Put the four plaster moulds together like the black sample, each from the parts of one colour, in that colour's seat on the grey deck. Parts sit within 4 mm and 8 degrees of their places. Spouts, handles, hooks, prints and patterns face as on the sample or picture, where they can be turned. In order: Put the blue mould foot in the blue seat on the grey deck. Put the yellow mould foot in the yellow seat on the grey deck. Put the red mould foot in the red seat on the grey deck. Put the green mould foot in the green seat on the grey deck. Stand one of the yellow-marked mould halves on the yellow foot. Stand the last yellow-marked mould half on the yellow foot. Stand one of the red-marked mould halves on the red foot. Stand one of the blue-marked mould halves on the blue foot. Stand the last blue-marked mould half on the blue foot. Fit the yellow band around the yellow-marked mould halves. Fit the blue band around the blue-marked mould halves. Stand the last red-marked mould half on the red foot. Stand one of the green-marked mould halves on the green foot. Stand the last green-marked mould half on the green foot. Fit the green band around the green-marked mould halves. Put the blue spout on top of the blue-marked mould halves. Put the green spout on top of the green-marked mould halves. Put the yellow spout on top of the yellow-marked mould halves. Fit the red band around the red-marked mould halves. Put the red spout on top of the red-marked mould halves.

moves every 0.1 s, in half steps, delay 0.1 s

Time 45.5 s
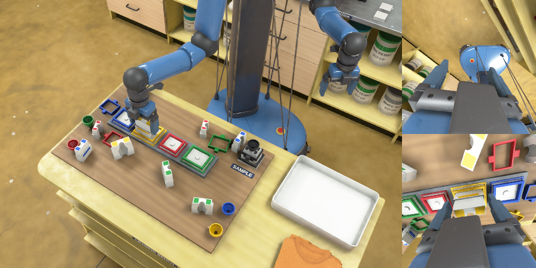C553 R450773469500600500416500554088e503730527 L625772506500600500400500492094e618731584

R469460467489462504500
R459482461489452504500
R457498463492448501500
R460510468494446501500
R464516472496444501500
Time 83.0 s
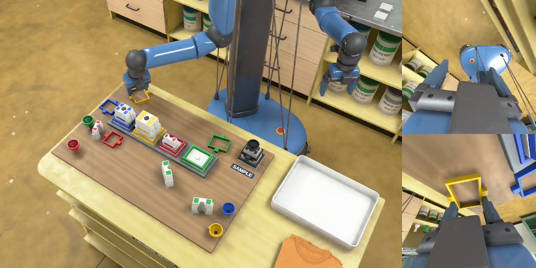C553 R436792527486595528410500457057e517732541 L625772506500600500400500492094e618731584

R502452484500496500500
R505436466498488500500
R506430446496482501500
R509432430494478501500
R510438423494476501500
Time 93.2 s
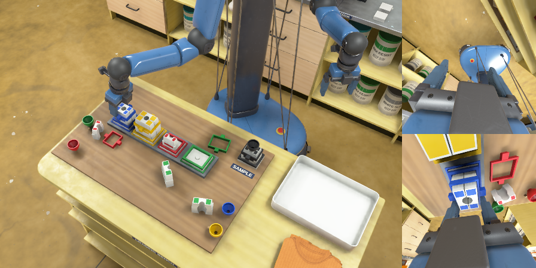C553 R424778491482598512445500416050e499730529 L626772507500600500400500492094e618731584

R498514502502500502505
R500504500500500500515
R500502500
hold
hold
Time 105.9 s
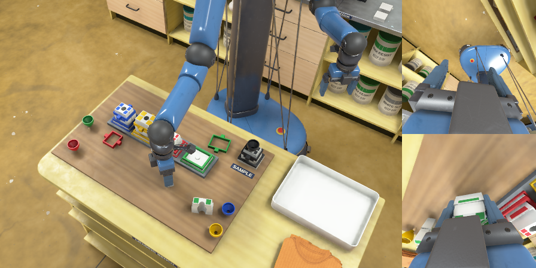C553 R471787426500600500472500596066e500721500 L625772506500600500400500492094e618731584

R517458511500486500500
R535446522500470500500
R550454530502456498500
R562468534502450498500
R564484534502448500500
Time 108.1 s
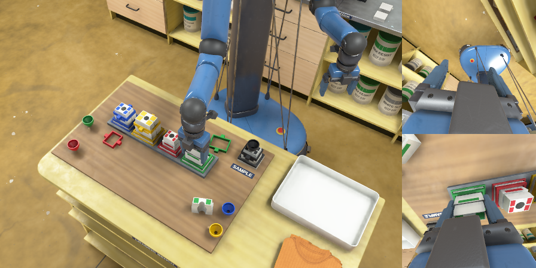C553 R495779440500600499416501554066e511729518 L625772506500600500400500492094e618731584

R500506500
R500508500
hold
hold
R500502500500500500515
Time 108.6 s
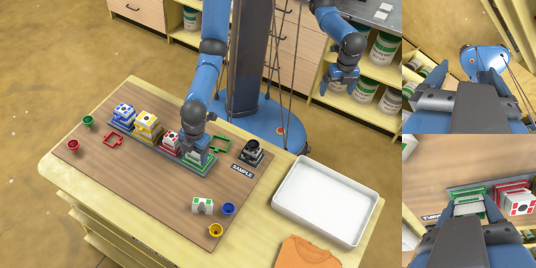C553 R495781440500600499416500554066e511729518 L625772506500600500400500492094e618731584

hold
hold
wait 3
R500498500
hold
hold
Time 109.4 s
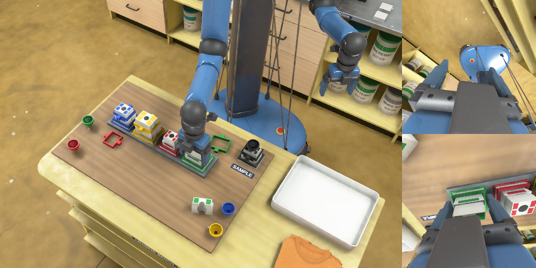C553 R495781440500600499416500554081e511729518 L625772506500600500400500492094e618731584

hold
R500486500
R500470500500500500504
R500448500
R501432494500496500500
R506442462498488502500
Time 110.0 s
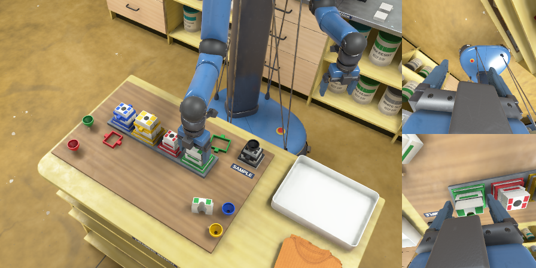C553 R495775440500600499416501554085e511729517 L625772506500600500400500492094e618731584

R511466429496478501500
R512494407496472501500
R514514397493470503500
R516522397493470503500
R515524401493472503500
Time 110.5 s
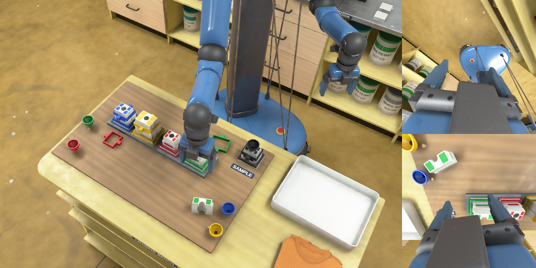C553 R498768420499600495407501536085e510723501 L625772506500600500400500492094e618731584

R513524415493476503500
R511520431494480501500
R507514453494486501500
R502510472496492501500
hold
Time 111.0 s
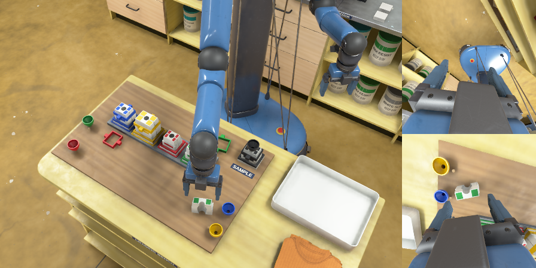C553 R501773399499600491401500516085e510713484 L625772506500600500400500492094e618731584

R500500498
hold
hold
R500506500
R498514500
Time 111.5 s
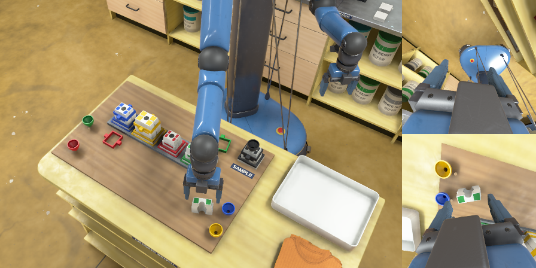C553 R502774398498599490401500514085e510712483 L625772506500600500400500492094e618731584

R498524500
R500530500
R500534500500498500500
R500534500
R500530502
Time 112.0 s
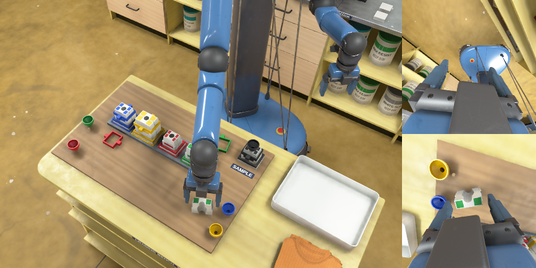C553 R501781398498599490401500514085e510711482 L625772506500600500400500492094e618731584

R500524502500500500476
R500514500
R500506500
R500502500
hold
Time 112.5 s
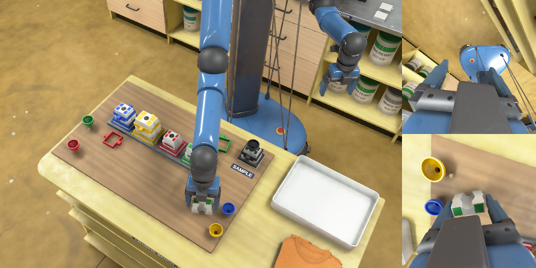C553 R501787398499599490401500513069e510710481 L625772506500600500400500492094e618731584

R500500500
hold
R500500500500500500493
R500500500500500500504
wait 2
R500486500
R503472505500502500500
R516458527501508496500
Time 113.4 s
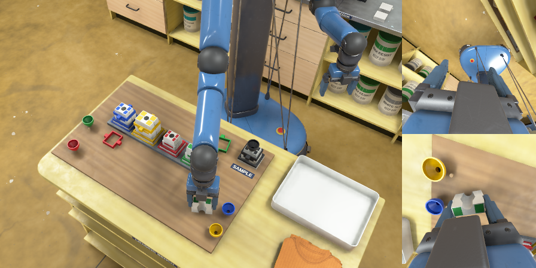C553 R501785398499599490401500514066e510710481 L625772506500600500400500492094e618731584

R532452553505514493500
R545458576507520491500
R551470589508524489500
R552480595508526489500
R548482598510528489500
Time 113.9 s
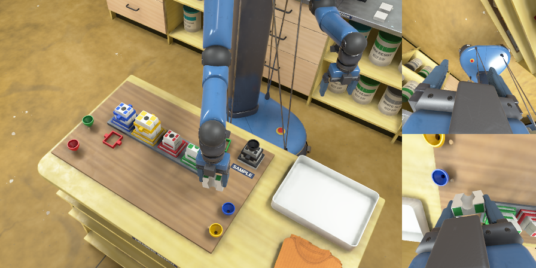C553 R512775416505600494405506531066e513721497 L625772506500600500400500492094e618731584

R537488603509528493500
R519492602507526497500
R480500594501522504500
R444508578498518512500
R430516550494510515500
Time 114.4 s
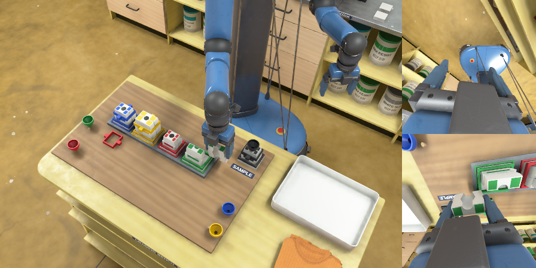C553 R513773442505600497415506552066e514730520 L625772506500600500400500492094e618731584

R432518524492504515500
R450514511494500511500
R469508505497500508500
R486502502497500506500
hold
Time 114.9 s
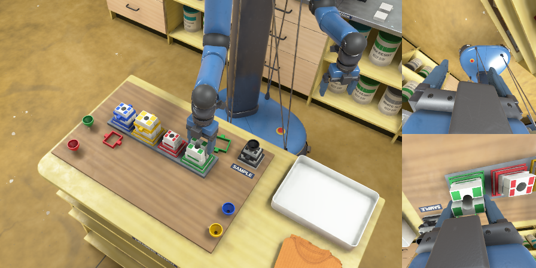C553 R499777448495599491416500555066e514731531 L625772506500600500400500492094e618731584

hold
hold
R500502498
R499504496
R500510498
R500516500
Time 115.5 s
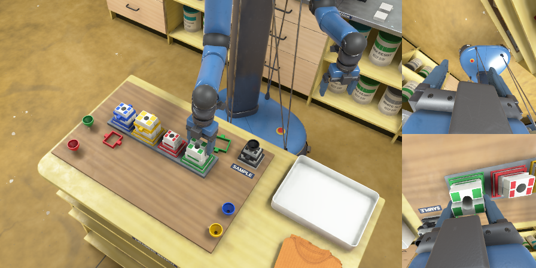C553 R499777447494599491416500554066e514731531 L625772506500600500400500492094e618731584

R500514500
R500508500
R500504500
hold
hold
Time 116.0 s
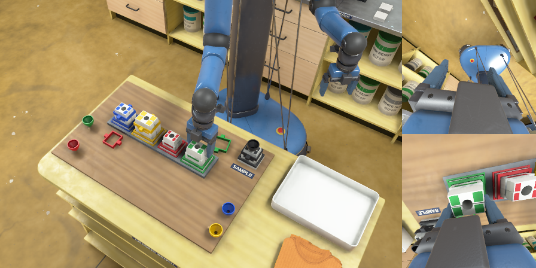C553 R499781447494599491416500554066e514731531 L625772506500600500400500492094e618731584

R500500500500498500515
hold
hold
hold
hold
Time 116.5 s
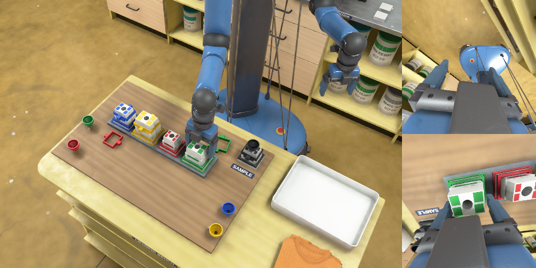C553 R499781447494599491416500554081e514731531 L625772506500600500400500492094e618731584

hold
R500486502
R500468502500500500507
R502448502
R505436505502500498500
R524464528508494499500
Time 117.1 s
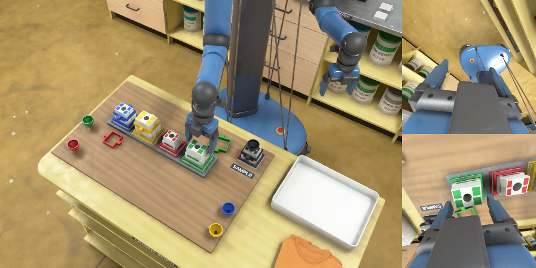C553 R500772448494599491416500554081e514731530 L625772506500600500400500492094e618731584

R543504551512488500500
R552544555510486498500
R554568543507484495500
R548572532505484493500
R537560522505486493500
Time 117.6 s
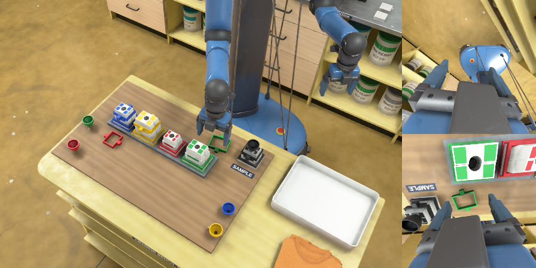C553 R512780459497600499410498543088e515732538 L625772506500600500400500492094e618731584

R526540514503490496500
R515524508500496498500
R508510503500498498500
hold
hold
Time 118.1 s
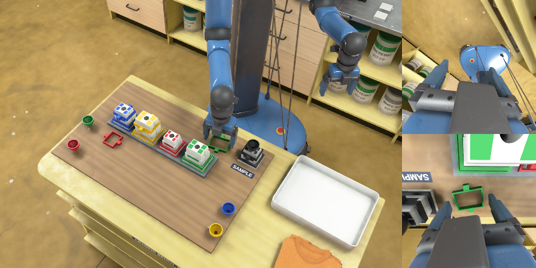C553 R517788462500600500407500537088e515732542 L625772506500600500400500492094e618731584

hold
R500506500
R500512500
R500516500498500500500
R500518500498500500478
R500516500
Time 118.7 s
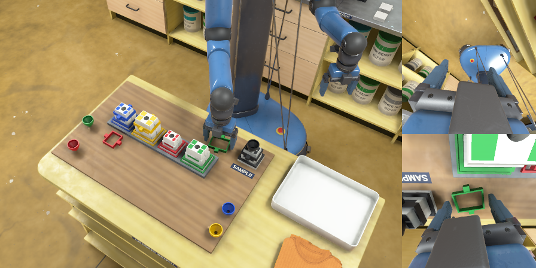C553 R517790462500600500407500537088e515732542 L625772506500600500400500492094e618731584

R500508500
R500502500
hold
hold
hold
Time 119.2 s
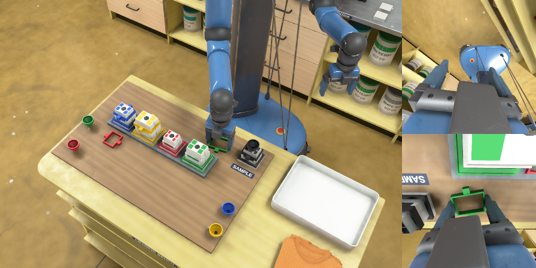C553 R517793462500600500407500537069e515732542 L625772506500600500400500492094e618731584

hold
R500500500500500500496
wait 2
R500486500
R498468500
R493444495498502500500
R485422490498506502500
R476408482496510501500
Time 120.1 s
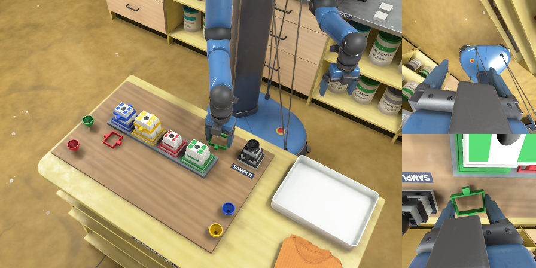C553 R516786461500600499407501538069e515732542 L625772506500600500400500492094e618731584

R466410471494512501500
R450432454496514501500
R440458442498516502500
R442486443502514500500
R450506454506512499500
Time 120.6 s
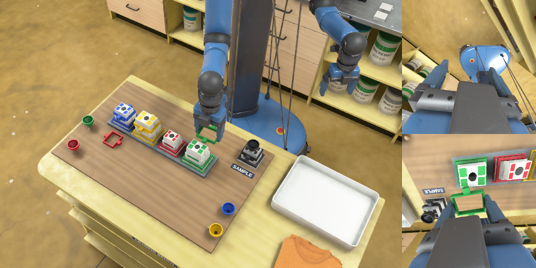C553 R505766451499600495413502549069e514731530 L625772506500600500400500492094e618731584

R466510471506508499500
R480508483506504499500
R491504493
hold
hold
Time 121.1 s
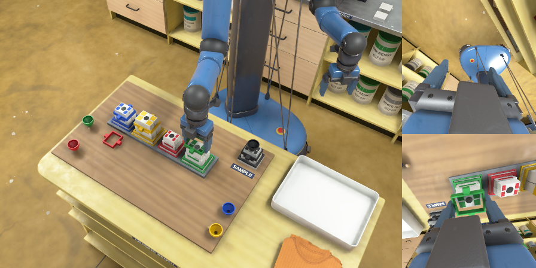C553 R497768443500600501416500554069e511729519 L625772506500600500400500492094e618731584

R502506500498500500490
R502514500
R502520500
R502524500
R500526502
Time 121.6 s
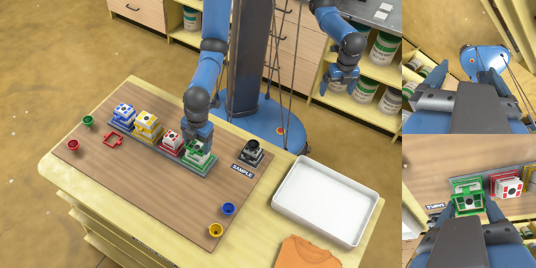C553 R497770443500600500416500554069e511730520 L625772506500600500400500492094e618731584

R500528502
R500524500
R500518500
R500516500
R502518500
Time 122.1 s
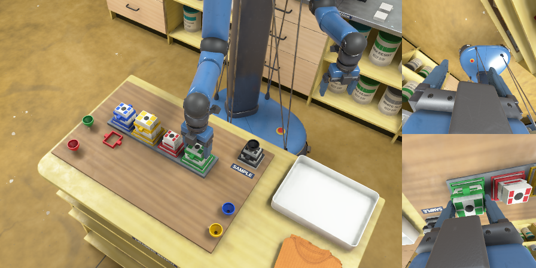C553 R497776443500600500416500554069e512730521 L625772506500600500400500492094e618731584

R502520502
R500526502
hold
hold
hold
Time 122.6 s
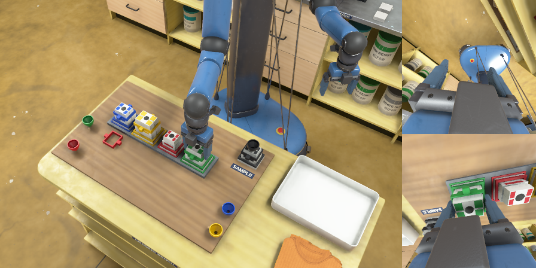C553 R497777443500600499416500554069e511730521 L625772507500600500400500492094e618731584

R502514500500500500505
R502504500500500500516
R502502500
hold
hold
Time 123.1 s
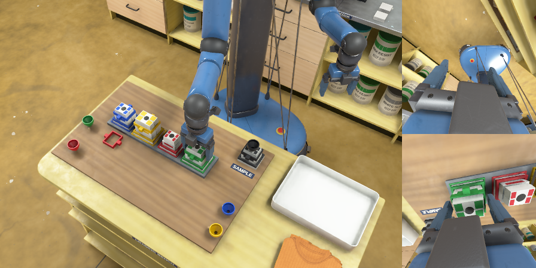C553 R497778443500600500416500554085e512730521 L625772506500600500400500492094e618731584

hold
hold
R498500500
hold
hold
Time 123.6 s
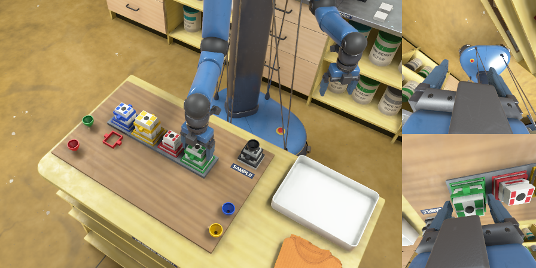C553 R497777443500600500416500554085e512730522 L625772506500600500400500492094e618731584

R500486500
R500468498498500500496
R503450490498500502500
R507442479
R520458446497498504500
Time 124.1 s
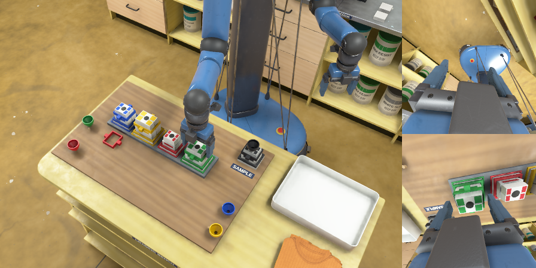C553 R497771443500600498416501554085e512730520 L625772506500600500400500492094e618731584

R531484416495496505496
R539508405495496505500
R543522405495498503496
R546532408493498503500
R548538410491498503496
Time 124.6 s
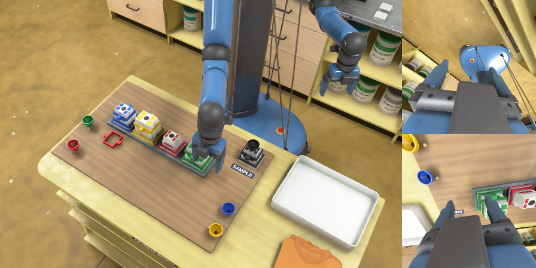C553 R506768421496600495415499552073e513724503 L625772506500600500400500492094e618731584

R547542414491500503500
R545542418494500501496
R539538429494498501500
R529532446494500501496
R517522466496500501500
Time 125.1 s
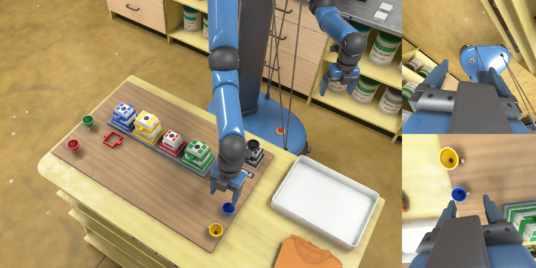C553 R519779399494599490414500551065e518713484 L625772506500600500400500492094e618731584

R507512483498500502497
R503504492
hold
hold
hold
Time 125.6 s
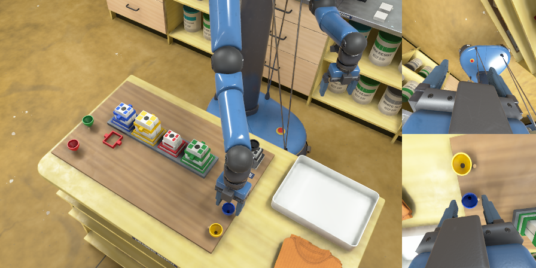C553 R522782394492599488414500551058e520708479 L625772506500600500400500492094e618731584

R500506502
R498510502500498498500
R498514502
R500514500498500500500
R500518500
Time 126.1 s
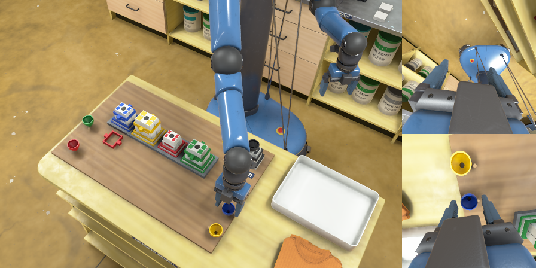C553 R522785394493599488414501551058e520708478 L625772506500600500400500492094e618731584

R500518500500500500477
R500512500
R500508500
hold
hold
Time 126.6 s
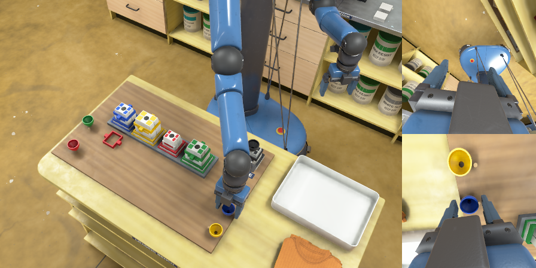C553 R522788394493599488414501551049e520706477 L625772506500600500400500492094e618731584

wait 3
R500500500500500500493
R500500502500500500504
hold
hold
R500486500500500500505
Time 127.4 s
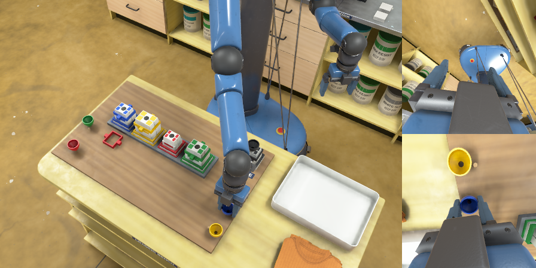C553 R522788394493599488414501551040e520707477 L625772506500600500400500492094e618731584

R496472501
R481458515
R463448533502500500500
R441454554
R427466566504500501500
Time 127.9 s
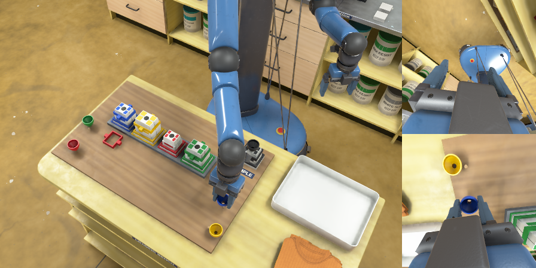C553 R516778398493599488414500551040e518712484 L625772506500600500400500492094e618731584

R421476569
R421478569504498503500
R420482571
R420482571504500503500
R420482571
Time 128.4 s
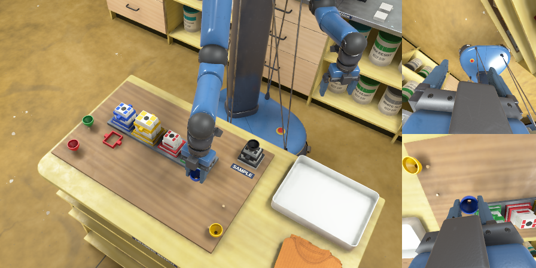C553 R494772417492599490413498550040e510723500 L625772506500600500400500492094e618731584

R420484571502500502500
R421484569499500504500
R421482569
R421484569499500504500
R421484569499500504500
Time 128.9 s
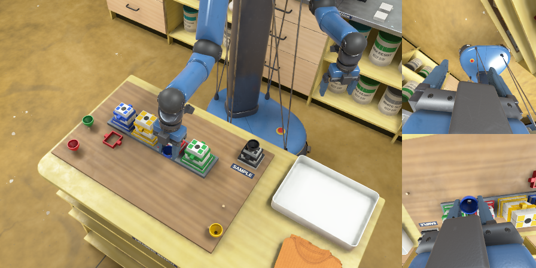C553 R471767436490599490413497550040e506727514 L625772506500600500400500492094e618731584

R423482569497502504500
R422482571497502504500
R422484571497500506500
R422486571497500506500
R426488574497502504500
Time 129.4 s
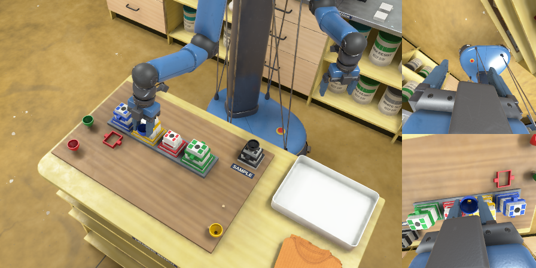C553 R449762456487598486414495550040e503729523 L625772506500600500400500492094e618731584

R431492579498502502500
R441502584498500498500
R452510588501500494500
R464514579505502493500
R476516565505502493500
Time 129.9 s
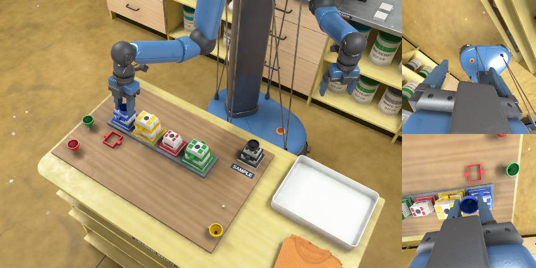C553 R433762478489598485414498551040e501730530 L625772506500600500400500492094e618731584

R485512544503500494500
R492508525503500496500
R496504512
hold
hold
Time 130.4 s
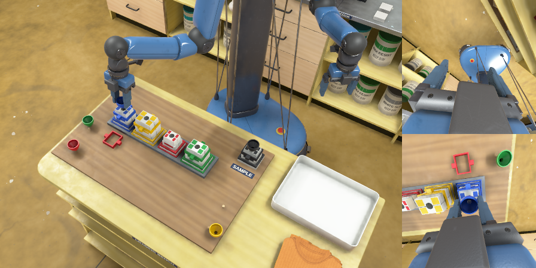C553 R429765487493599488414500551040e500730532 L625772506500600500400500492094e618731584

hold
R500506500502500500500
R500512500
R502518498
R502520500
R500514500
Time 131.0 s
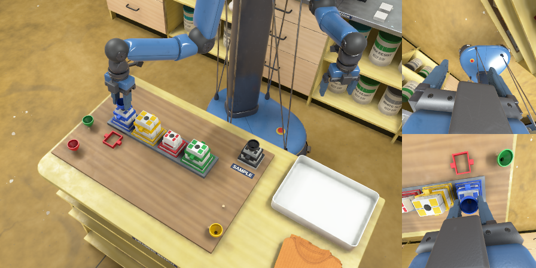C553 R429768487493599489414500551040e501730532 L625772506500600500400500492094e618731584

R500508500
hold
hold
hold
R500502500500500500514
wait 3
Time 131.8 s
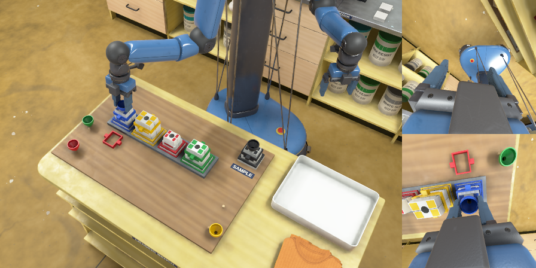C553 R430770487493599488414500551040e501730532 L625772506500600500400500492094e618731584

hold
hold
R500498500
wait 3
R500488500
R498474500500500500504
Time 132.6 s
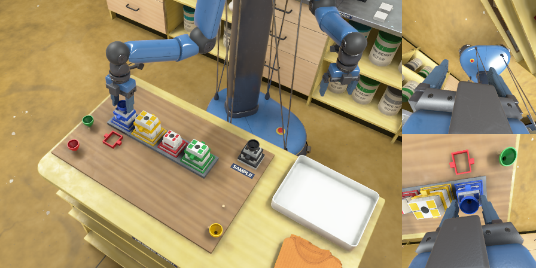C553 R430770487493599489414500551054e501730532 L625772506500600500400500492094e618731584

R486460496
R469456491496502497500
R444474485494504497500
R420502484494504499500
R415530489
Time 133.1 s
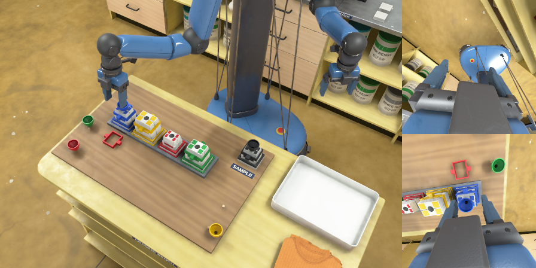C553 R423761485494599486415502553058e493728528 L625772506500600500400500492094e618731584

R420550496500498500500
R429560503502498500500
R436562506504498503500
R446556506504498503500
R459544506504498503500
